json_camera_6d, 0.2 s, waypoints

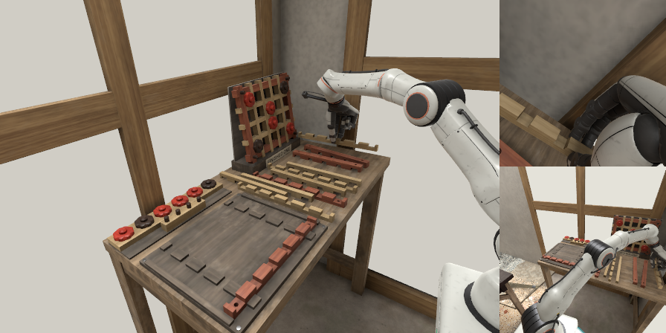R 376 -126 1258, 5 90 44, 62 -38 69, 12, tips 22 49 176, 34 82 178, 10 82 177, -14 58 81, -31 59 73. Base. Camera 524, -6 -90 -44
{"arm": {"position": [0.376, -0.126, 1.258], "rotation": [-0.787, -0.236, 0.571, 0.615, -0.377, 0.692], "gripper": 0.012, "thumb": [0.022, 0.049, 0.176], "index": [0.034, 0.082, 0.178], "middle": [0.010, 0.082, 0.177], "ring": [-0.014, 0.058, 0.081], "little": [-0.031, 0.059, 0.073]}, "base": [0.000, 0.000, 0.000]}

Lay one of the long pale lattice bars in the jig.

{"arm": {"position": [0.376, -0.126, 1.258], "rotation": [-0.787, -0.235, 0.571, 0.615, -0.376, 0.693], "gripper": 0.000, "thumb": [0.025, 0.080, 0.163], "index": [0.031, 0.066, 0.172], "middle": [0.008, 0.067, 0.170], "ring": [-0.015, 0.060, 0.080], "little": [-0.030, 0.059, 0.072]}, "base": [0.000, 0.000, 0.000]}
